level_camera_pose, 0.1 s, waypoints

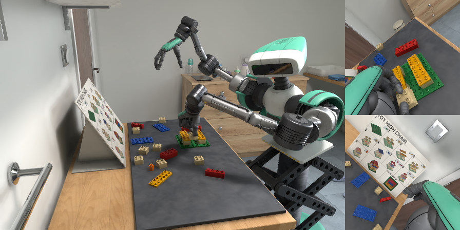R -14 202 1303, 0 100 1, -94 0 -35, 96, tips 15 -12 123, 21 106 124, 4 106 125, -13 107 122, -28 104 102. L 79 439 1027, 1 100 -1, 21 -1 -98, 8, tips 18 -31 107, 18 -63 108, 6 -45 63, -10 -42 56, -22 -42 51. Base. Camera 513, 0 32 95, 100 1 0
R496551576500600501406500465096t500500500i500500500m500500500r500500500l500500500 L520610507501600499521499402008t500500500i500500500m500500500r500500500l500500500 B500500500

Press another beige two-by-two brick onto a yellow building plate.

R497550576500600500406500465096 L514610514501600500518499402000t502489495i502511495r501501501
